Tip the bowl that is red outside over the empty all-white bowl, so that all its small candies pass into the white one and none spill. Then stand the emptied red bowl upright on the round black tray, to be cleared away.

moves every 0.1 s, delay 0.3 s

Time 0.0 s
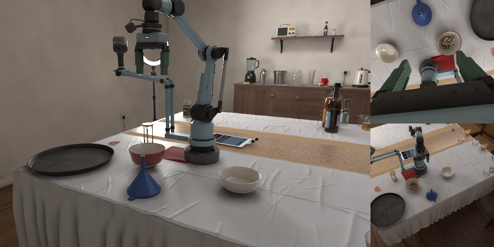C514 R471512479497600499414498551094

hold
R500502500501499500500
R500504501502497500500
R500509502503492500500
R499514503505488500500
R499518503507485501500
R499520504508483501500
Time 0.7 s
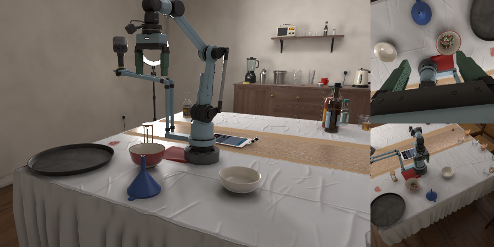C514 R471513479497600501413497549094

R500522504509481501500
R500522504509481500500
R500522503509481501500
R499521504509482501494
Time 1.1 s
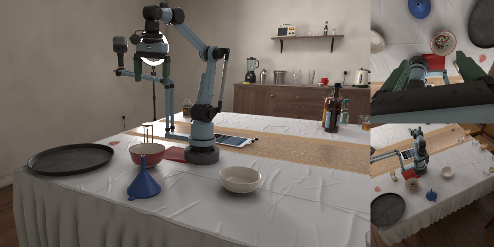C514 R470520480495599509404492528094

R500522503509481501500
R500521503508481500489
R500522503508481500500
R499521504509482501482
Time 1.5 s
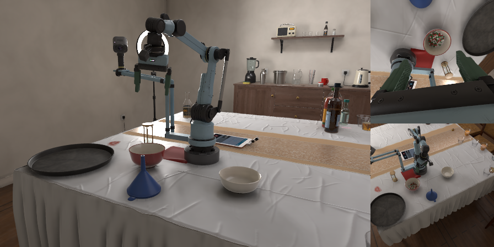C514 R470529482490597520401489501094

R499521503509482501500
R499521503509482500493
R499522503508482500500
R499522503508481501493
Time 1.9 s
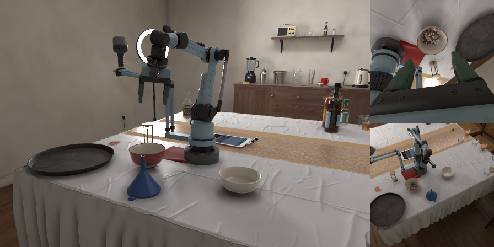C514 R470538483482594528404490474076

R499521502508481501500
R498521502509481501494
R498521502509482500500
R498521502509482500496
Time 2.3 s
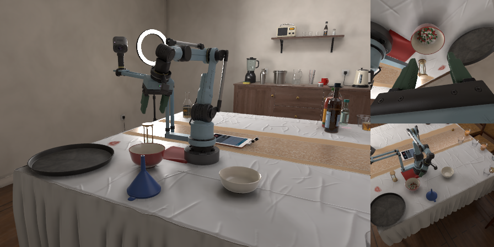C514 R469546484473590533414493449062

R498521502509481500500
R497521502508481501500
R496521502508481501500
R496521502508482501500
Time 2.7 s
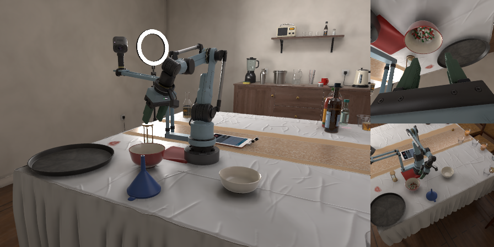C514 R469555485464586536430500429052

R496522502509482500500
R496521502509482500500
R495521502509481501500
R495521502508481501500
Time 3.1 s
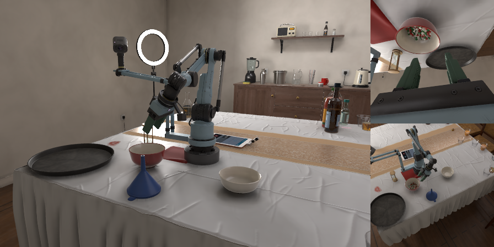C514 R467563486453581535451509414052

R495520502508482500500
R495518502508483500500
R495515501506486500500
R496511501504491500500
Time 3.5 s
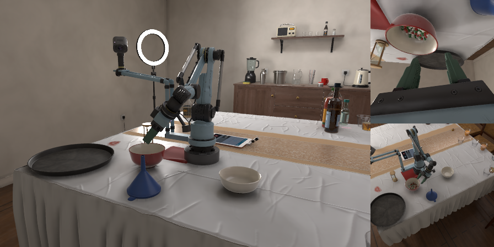C514 R465572487444576531474520405052

R498506501502496500500
hold
hold
R499501500
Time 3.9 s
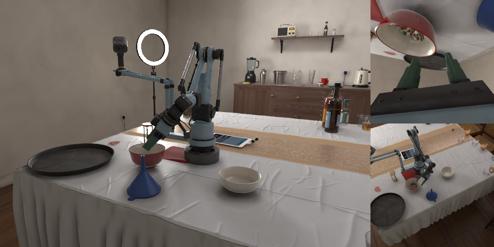C514 R463578487439574527490527404052

R496506501
R492513503
R488522505
R485529506
R486529505
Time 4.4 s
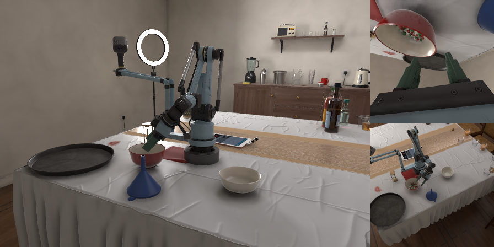C514 R463579488438574527491528404052

R488525505500499500460
R491518504500499500460
R494512503500500500460
R497506501
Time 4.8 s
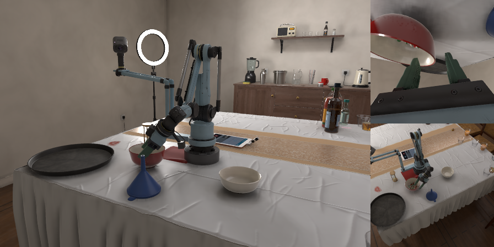C514 R457589490438574527491528404052

hold
R500500500500500500463
hold
hold
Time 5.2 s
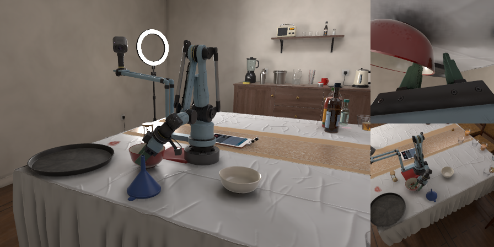C514 R455594491438574527491527404044

hold
hold
hold
hold
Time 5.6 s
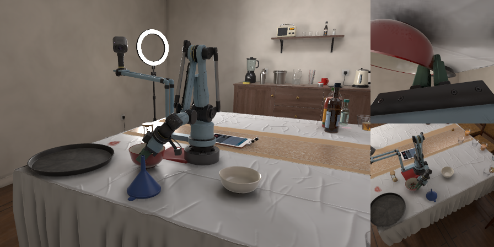C514 R455594491438574527491527404012

hold
hold
R501496500
R502492499
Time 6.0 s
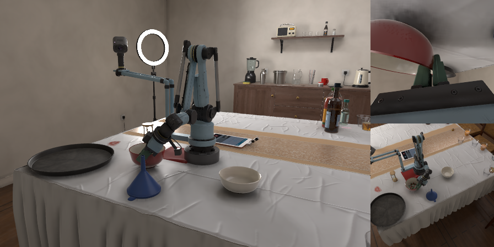C514 R455594491438574526491527404010

R507483496
R515475492501499500500
R528471485501497500500
R538474480501496500500
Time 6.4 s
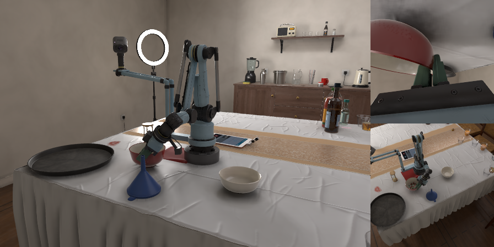C514 R455593491438574526491527404010

R546479476501494500500
R549484474500493500500
R550488473500492499500
R551491473500492498500
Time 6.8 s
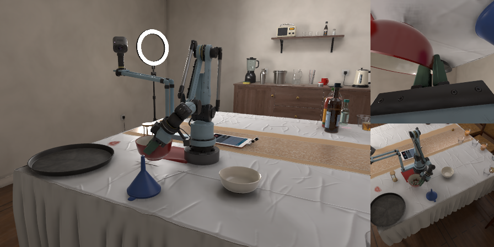C514 R463584486438574525493527404010

R552493473499492494500
R553493472498493491500
R554494472497493487500
R554494472497493485500
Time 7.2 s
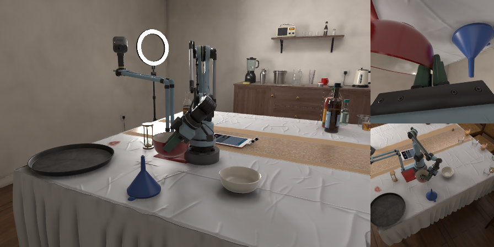C514 R485578475436575518503526404010

R555494472496494483500
R556494471495494483500
R556495472495494483500
R556495472494494483500
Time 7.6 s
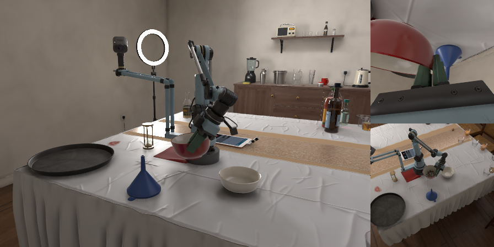C514 R506575465447584509516521403010

R554495472494494482500
R554495472494495482500
R552495473495496483500
R550496474495496485500
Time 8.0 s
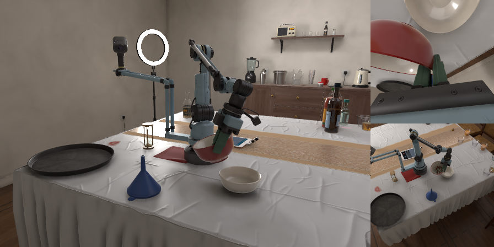C514 R527573454467594499527508404010

R548497475495497487500
R545499476496498489500
R541500478498498491500
R534501481499499494500
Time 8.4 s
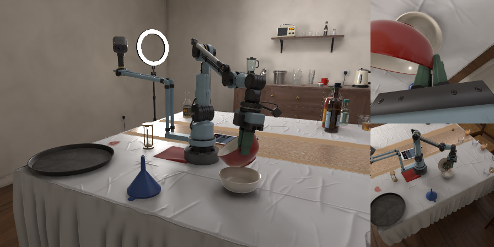C514 R545572445487599491532496405010

R525501486
R515501492
R507500497
hold
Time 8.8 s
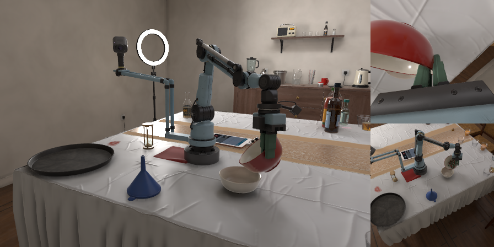C514 R564572435501599485533486407010

hold
hold
R498498500500500497500
R496497501499500493500
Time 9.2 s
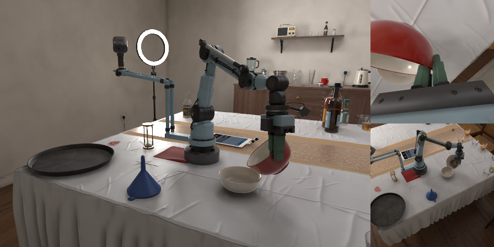C514 R568572433502599485533485407010

R493496502498500487500
R491495503497501483500
R489494503496501481500
R487494503495501481500
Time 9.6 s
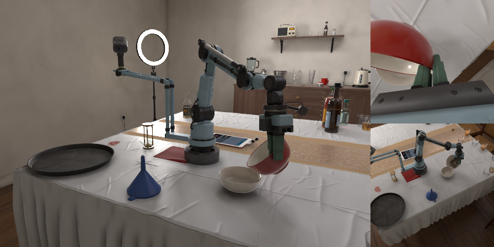C514 R567572433506599484533483407010

R486495503495500481500
R486496503495500481500
R485498504496500480500
R485499504497501481500
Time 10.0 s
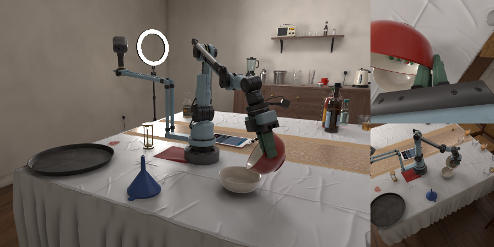C514 R563570434530593478526470408010

R486499504497500482500
R487499503497500484500
R488499503497500486500
R490499503498500487500
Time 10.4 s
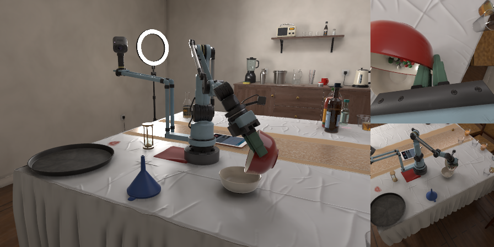C514 R557569436553580472516458410010

R491498502498500488500
R491498502498500488500
R491498502498500488500
R490498503498500488500
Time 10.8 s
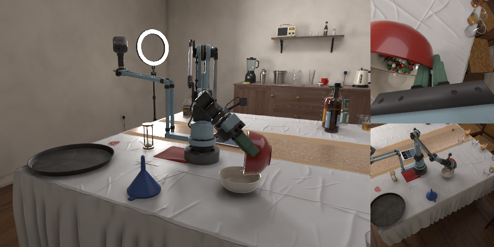C514 R552569437568567469507452413010

R490498503498500488500
R491499502498500488500
R491499502498500488500
R491500502498500488500
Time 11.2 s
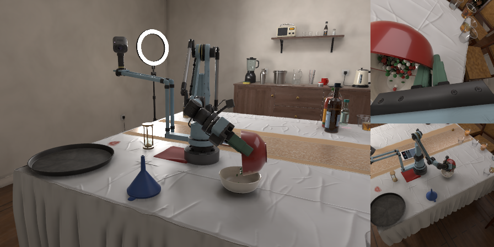C514 R548569438578553466499448414010

R490500503498500489500
R490500502498500489500
R490501502498500488500
R491502502498500488500
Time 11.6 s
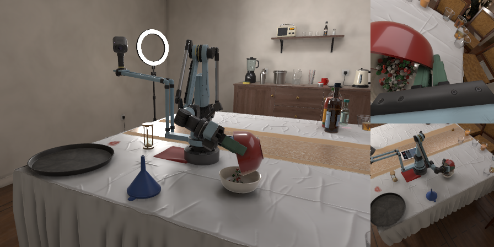C514 R545568439585539465490446416010

R492502502498500490500
R494501502499500493500
R497500501499500495500
hold
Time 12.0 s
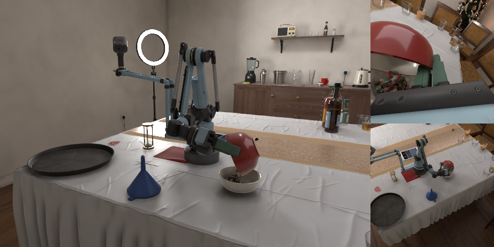C514 R541569439590526464482445418010

hold
hold
hold
hold
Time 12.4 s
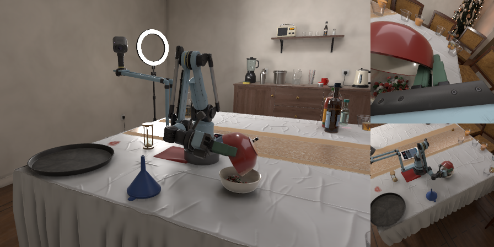C514 R539569440591517463478445419010

hold
R501497500501500503500
R501495500502500507500
R498494502502499512500
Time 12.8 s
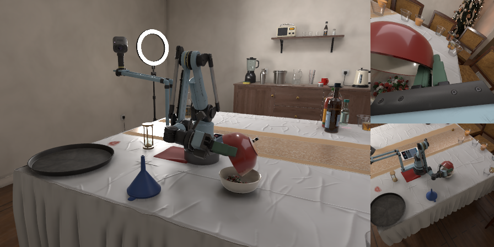C514 R539569440591517463478445419010

R494493504502499516500
R487494508502499519500
R481495510503499519500
R474496513503499520500
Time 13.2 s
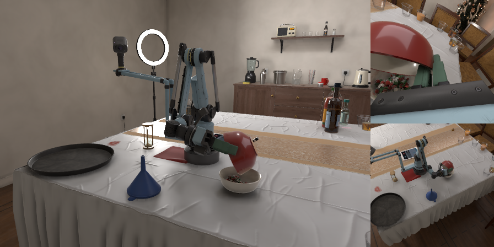C514 R539568440590526464484445418010

R469497514503498520500
R463499517502498520500
R457500519502499520500
R452501521502499520500
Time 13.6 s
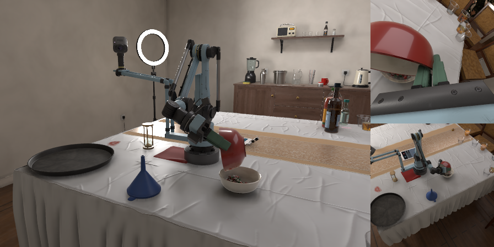C514 R533566443581548466499444417010

R449502521503499520500
R444503523503498520500
R442504524503499520500
R440504525503499520500
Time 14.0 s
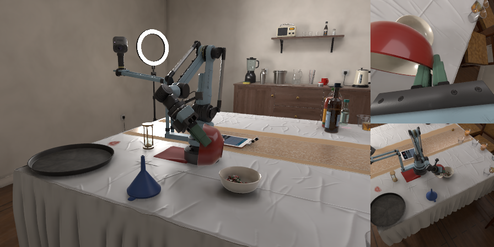C514 R515566451562572470518449416010

R439505525503499520500
R438506525503498520500
R438506525503499519500
R438506525502499519500
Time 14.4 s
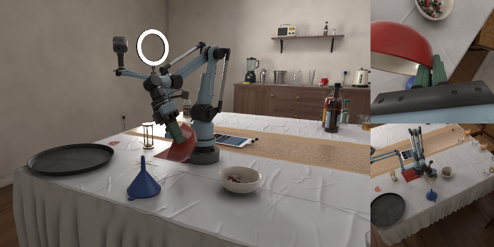C514 R496567459543586473531457415010

R438506525502499519500
R438507524503499519500
R438508524503499519500
R438509524503499520500
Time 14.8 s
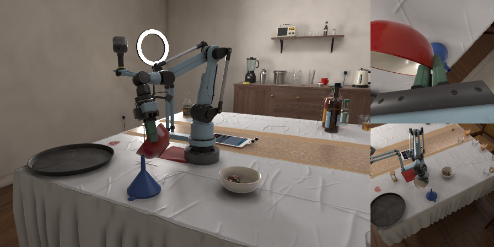C514 R469570470516596476544471415010

R438509525503499520500
R438509525503499520500
R437509525502499520500
R439510524502499519500
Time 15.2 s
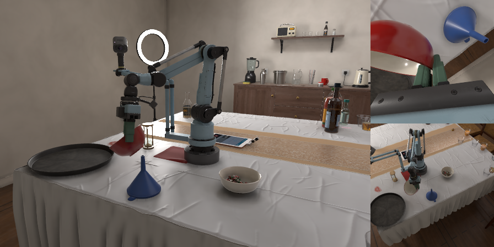C514 R444573479491597478552486415010

R439510523503499519500
R440511523503499518500
R441513523502499517500
R442515523502499516500
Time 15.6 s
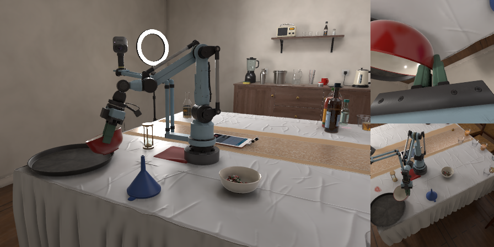C514 R420576489467592480555502416010

R445517521502499514500
R455519517502500511500
R466520513501500507500
R478520509500500504500
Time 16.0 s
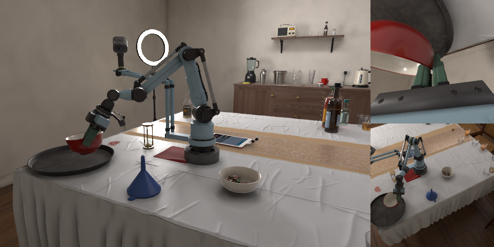C514 R397581498447583481554516418010

R487518505500500502500
R495514503
R498509501
R500505500
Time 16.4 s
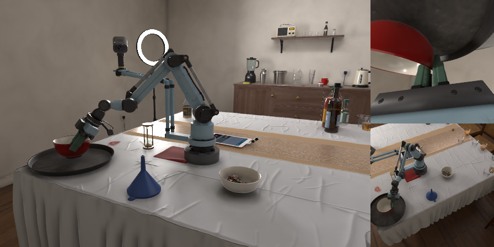C514 R382589503439577482553523418010

hold
hold
hold
R500501500499500501524
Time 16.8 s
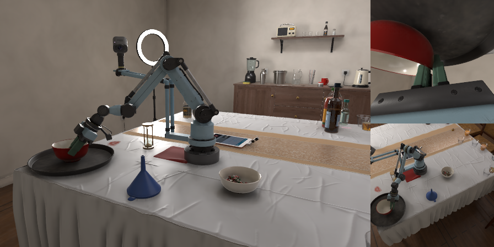C514 R381593504438576483552524418010

hold
hold
hold
hold
hold
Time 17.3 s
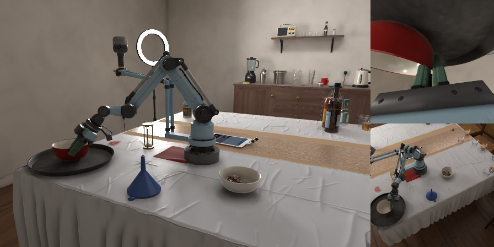C514 R381593504437576483552524418010

hold
hold
R501498500500500500518
R502495500
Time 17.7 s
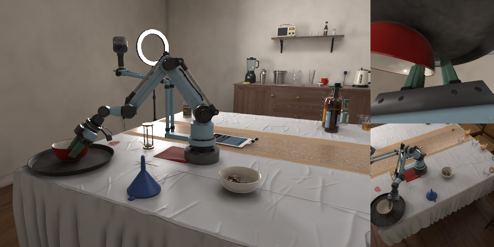C514 R381594504437576482552524418034

R505488501
R509480503
R514471504
R518464505
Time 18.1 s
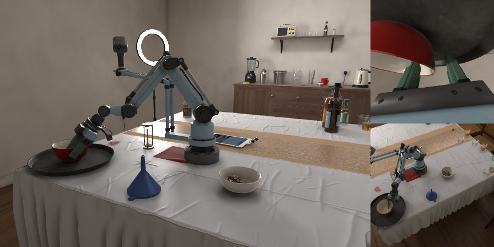C514 R381593504437576482552524418052

R520459505500500500535
R520458506
R517464505500500500540
R512474503500500500540
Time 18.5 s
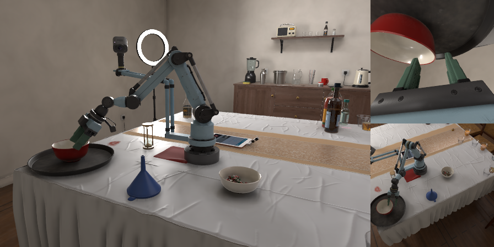C514 R385584505437576482552524418052

R507485501500500500527
R503494501
hold
hold
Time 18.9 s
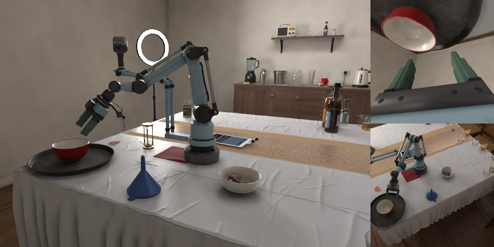C514 R393569507437576482552524418074

hold
hold
hold
hold
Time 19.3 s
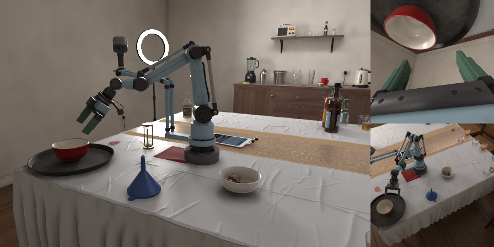C514 R394566508437576482552524418094

hold
hold
hold
hold
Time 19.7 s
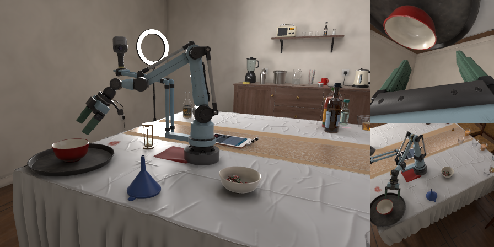C514 R394566508437576482552524418094

hold
hold
hold
hold
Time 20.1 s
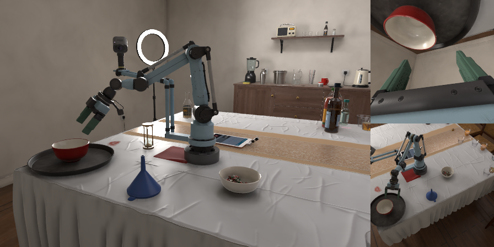C514 R394566508437576482552524418094

done
